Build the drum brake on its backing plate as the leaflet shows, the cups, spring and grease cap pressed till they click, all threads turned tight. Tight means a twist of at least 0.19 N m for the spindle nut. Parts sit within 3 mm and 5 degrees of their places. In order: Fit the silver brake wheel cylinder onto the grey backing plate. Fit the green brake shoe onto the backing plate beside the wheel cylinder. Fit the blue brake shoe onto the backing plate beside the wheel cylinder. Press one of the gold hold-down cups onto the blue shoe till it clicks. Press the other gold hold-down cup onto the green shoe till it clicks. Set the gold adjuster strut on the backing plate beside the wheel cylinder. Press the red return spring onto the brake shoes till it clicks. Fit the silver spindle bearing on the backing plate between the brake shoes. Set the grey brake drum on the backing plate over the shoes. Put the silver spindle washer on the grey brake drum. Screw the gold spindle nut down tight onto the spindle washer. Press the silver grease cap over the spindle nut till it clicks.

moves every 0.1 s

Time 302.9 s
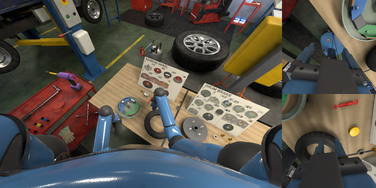C558 R526705342500600499563501578039e545654265 L444703309500600500599500513094e442654229

hold
hold
R510496494500503500500
R522493488500505500500
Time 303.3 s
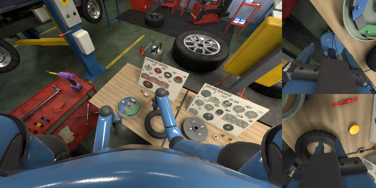C558 R531703340500600499565501576039e547654264 L445703309501600500599499513094e443654229

R527493485500506500500
R529493484500507500500
R534492481500509500500
R537491479500510500500
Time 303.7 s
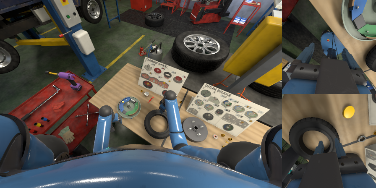C558 R544700333499600500574501568039e549656256 L445703309500600500599500513094e442654229

R537492479500510499500
R536494479499509499500
R535496481499508499500
R533498482500508500500
